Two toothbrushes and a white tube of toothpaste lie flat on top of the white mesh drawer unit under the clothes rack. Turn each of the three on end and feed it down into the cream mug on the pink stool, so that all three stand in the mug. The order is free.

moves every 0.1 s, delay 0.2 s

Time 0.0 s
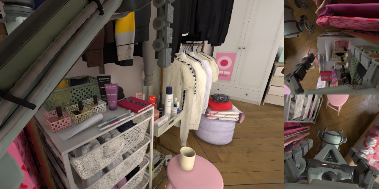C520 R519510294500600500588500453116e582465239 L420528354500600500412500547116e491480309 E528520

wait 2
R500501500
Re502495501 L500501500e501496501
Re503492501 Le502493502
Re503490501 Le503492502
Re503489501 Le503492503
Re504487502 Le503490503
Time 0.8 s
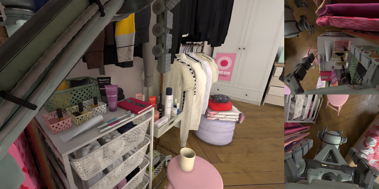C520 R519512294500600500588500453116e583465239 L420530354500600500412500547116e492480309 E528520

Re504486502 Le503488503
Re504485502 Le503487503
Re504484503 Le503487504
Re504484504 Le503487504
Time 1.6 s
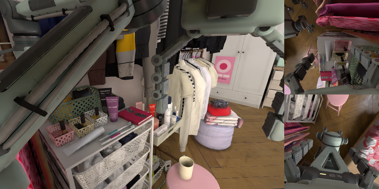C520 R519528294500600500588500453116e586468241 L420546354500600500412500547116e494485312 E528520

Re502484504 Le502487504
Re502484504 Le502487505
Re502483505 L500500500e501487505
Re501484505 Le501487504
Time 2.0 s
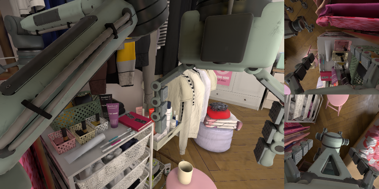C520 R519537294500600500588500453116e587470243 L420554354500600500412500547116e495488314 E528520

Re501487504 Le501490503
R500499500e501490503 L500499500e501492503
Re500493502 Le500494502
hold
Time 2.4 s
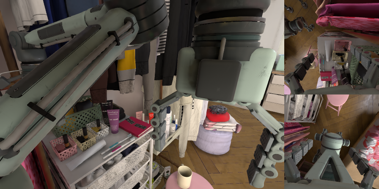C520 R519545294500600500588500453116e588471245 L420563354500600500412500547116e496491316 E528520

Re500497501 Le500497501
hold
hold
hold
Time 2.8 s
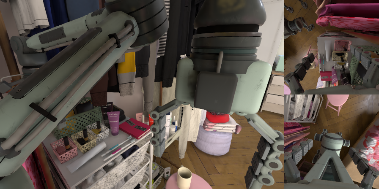C520 R519547294500600500588500453116e588471246 L420565354500600500412500547116e496491317 E528520

hold
hold
E499512
E496535
E493559
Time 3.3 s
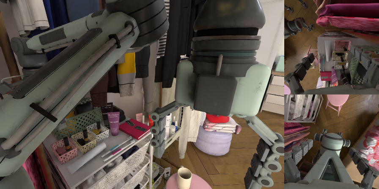C520 R519548294500600500588500453116e588472246 L420565354500600500412500547116e496492317 E528520

E492568
E494555
hold
hold
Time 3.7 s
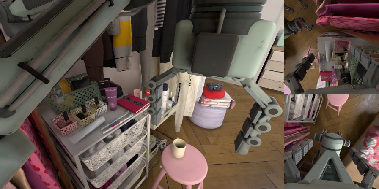C532 R518544294500600500589500455116e587468248 L417561352500600500411500545116e494488317 E527532

hold
hold
hold
hold
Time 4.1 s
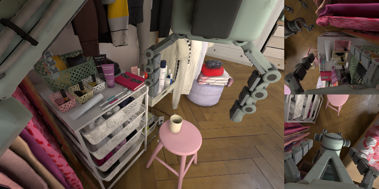C538 R517542295500600500590500456116e587465249 L416559352500600500410500544116e493486317 E526538

R500500501500500500460 L500501500500500500460
R501502506502500501460 L503504501500501500460
R503505512505500502460 L507508503500503500460
R505508520507500503500 L511513505501506500500
R507510527510500505500 L513518506501507499500
R508512534513500506460e513507498 L515524507502507499460
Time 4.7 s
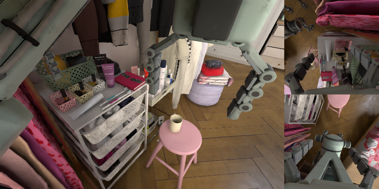C538 R517543298498600504590503456115e588466249 L417561352500600500411500546116e494486317 E526538

R509514538514500506464e512507498 L516527507503507498460
R509515539515500506500 L513529507503506498465
R509515540516500506500 L511531506504504497500
R510514540516500507500 L511531505504503497500
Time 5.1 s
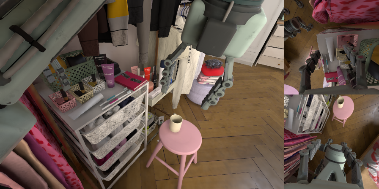C538 R521548312490597521589518458076e593470250 L424571355502600503417500555076e497490317 E526538

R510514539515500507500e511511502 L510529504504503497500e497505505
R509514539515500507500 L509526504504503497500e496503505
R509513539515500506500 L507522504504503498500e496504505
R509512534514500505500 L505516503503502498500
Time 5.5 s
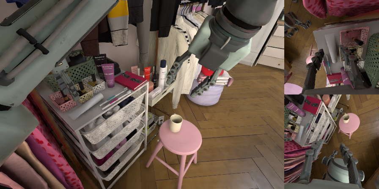C538 R525555330481589542586536464060e599476251 L428585358506599508420500560053e497493320 E526538

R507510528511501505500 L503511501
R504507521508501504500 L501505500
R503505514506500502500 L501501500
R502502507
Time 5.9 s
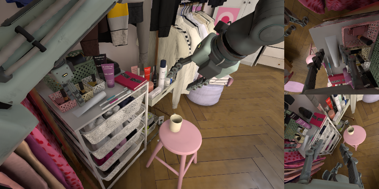C538 R528560345474577558583549473060e601480255 L431593359510599512422500563054e495495322 E526538

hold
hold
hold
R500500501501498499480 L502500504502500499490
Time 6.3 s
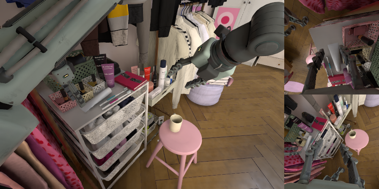C538 R529562349472573562582552475060e602482256 L431593359510599512422500562054e496495322 E526538

R498502502503496497500 L505500508504500497500
R496504504504494495500 L509499512506500495500
R495505505505491494500 L512499516509500493500
R494505507506489492500 L515498520511500491500
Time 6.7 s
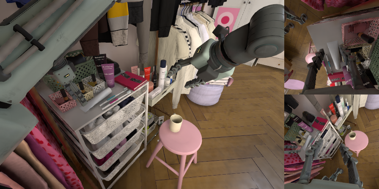C538 R529562349472572563584550480057e602482256 L433593361513598516422500562054e495494322 E526538

R494506507507488491500e494501507 L516498523512500490500
R493506507508487491500e494501507 L517499524513500490500
R493506507508487491500 L517498523513500490500
R493506507507488491500 L515497520511500491500
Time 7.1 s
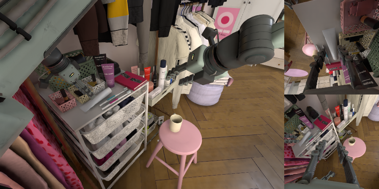C538 R526565352469569565592540500040e600483259 L439593371526591532422500562044e490491323 E526538

R493506507507488491500 L511498517509500493500
R493506508508487491500 L508499513507500495500
R494506507508487491500 L506500508504500496500
R495506506506489492500 L503500503502500498500
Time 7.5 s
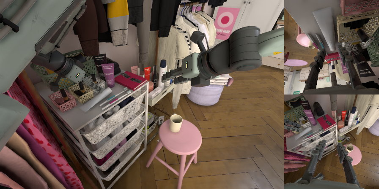C538 R523568355466566567594526523040e597484263 L445592379536581546422500562044e485489325 E526538

R495504506505491494500
R496503504504493496500
R498502502503496497500
R499501501502498498500 L500500500
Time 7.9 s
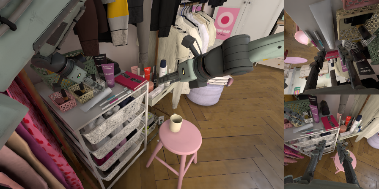C538 R520570358462564567591513539040e596486266 L447592381538579548422500562044e484489325 E526538

hold
hold
L503506504
L507513508
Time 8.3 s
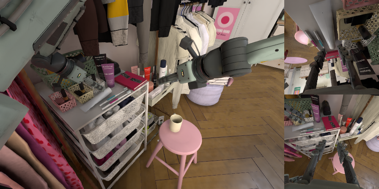C538 R520570359462563567590509542040e596488267 L447592381538579548422500562044e484489325 E526538

L509520511
L510522513e499513508
L510520512
L508515510
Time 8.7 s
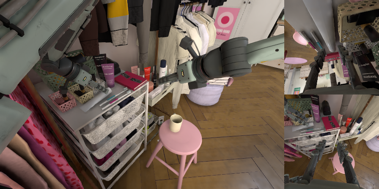C538 R520570359462563567590509542040e596488267 L450598384538579548422500562044e485493327 E526538

L506511507
L504508505
L502505503
hold
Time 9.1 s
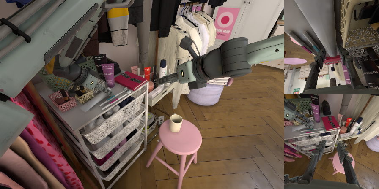C538 R520570359462563567590509542040e596488267 L453605388538579548422500562044e485498330 E526538

L501501501500500500490
L501501501500500500490
L501501501500500500490
hold
L500502500500500500489
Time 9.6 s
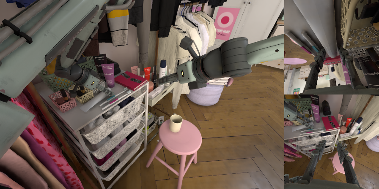C538 R520570359462563567590509542040e596488267 L453605389538579548422500562043e485499330 E526538

hold
hold
hold
hold
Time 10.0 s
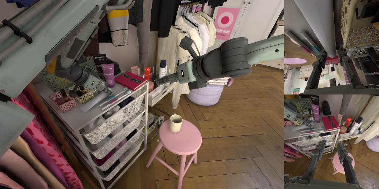C538 R520570359462563567590509542040e596488267 L453605389538579548422500562032e485499330 E526538

hold
L499499498
L498495496
L496488494
L495482491
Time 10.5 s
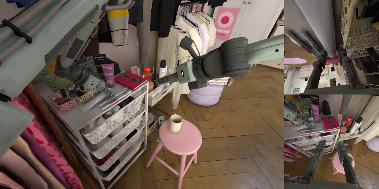C538 R520570359462563567590509542040e596488267 L453605389538579548422500562031e485499330 E526538

L494480489
L494480489
L495483490
L496488493
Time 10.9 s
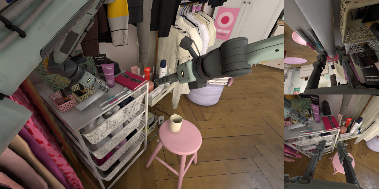C538 R520570359462563567590509542040e596488267 L451598385538579548422500562031e485494327 E526538

L498493496
hold
L500499500
hold
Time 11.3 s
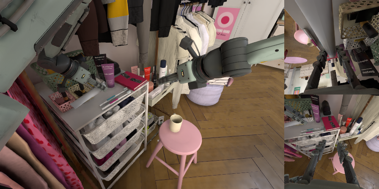C538 R520570359462563567590509542040e596488267 L450593382538579548422500562031e485490325 E526538

hold
L504500498501503501500
L510500495503505501500
L517500492505508501500
L523500490506512501500
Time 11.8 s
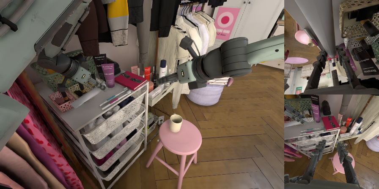C538 R520570359462563567590509542040e596488267 L451593381539578548424499565031e485490325 E526538

L530501487508516502500
L536501484509519502500
L542501481511522503500
L544502480513524504500
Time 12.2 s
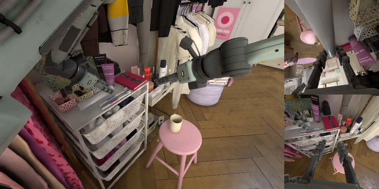C538 R520571359462563567590509542040e596488267 L462593376547574548438489578031e490490322 E526538

L539503484516525506500
L533503489519527508500e517512493
L526503494522528510500
L521504497524528511500
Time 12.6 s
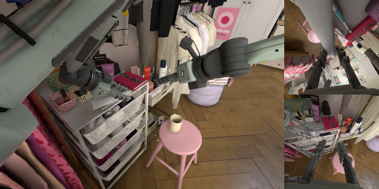C538 R520570359462563567590509542040e596488267 L480594369559568544472466590031e500494317 E526538

L520504499525528512500e512517497
L520504499525527512500e505508498
L520504498525527512500e500499499
L519504498526528512500e502501499
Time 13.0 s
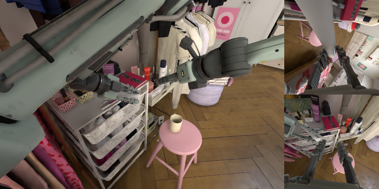C538 R520570359462563567590509542040e596488267 L490596367566563541518434573031e507500315 E526538

L519504499526528512500e502502499
L519505499525527512500e504505498
L514506500526526513500e503504499
L510508502528525513500e504507500
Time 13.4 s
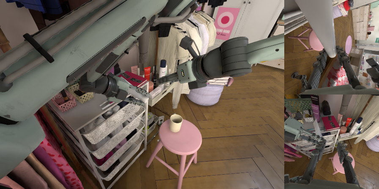C538 R520570359462563567590509542040e596488267 L499598367571560536553420528031e508501315 E526538

L507510504528524513500e501508503
L506511505528524513500e503511502
L504510505528524513500e501509503
L504510504527523512500e503511502
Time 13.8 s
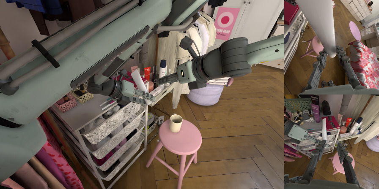C538 R520571359462563567590509542040e596488267 L504602368573560533569433471031e509504315 E526538

L504509504525521511500e507513499
L504509504522518510500e501507502
L503507503519515509500e499504502
L503505503517513507500e504508499
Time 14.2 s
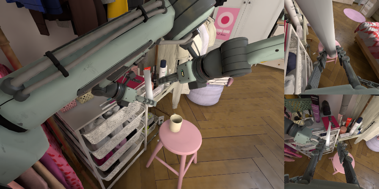C538 R520570359462563567590509542040e596488267 L506607370573560532560466428031e511510316 E526538

L503504502514511506500
L502503502510509505500
L500503501507506503500
L501502501505504502500
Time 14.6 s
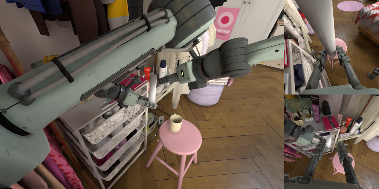C538 R520571359462563567590509542040e596488267 L507609371573560533549489413031e512513316 E526538

hold
hold
hold
R497504505500500500494
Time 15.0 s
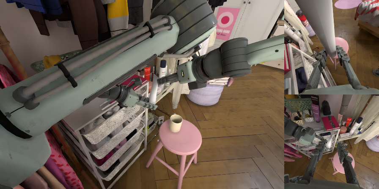C538 R520571359462563567590509542040e596488267 L507610371573560532543497410031e513515315 E526538

R494510511
R491515516
R489518519
R488519520
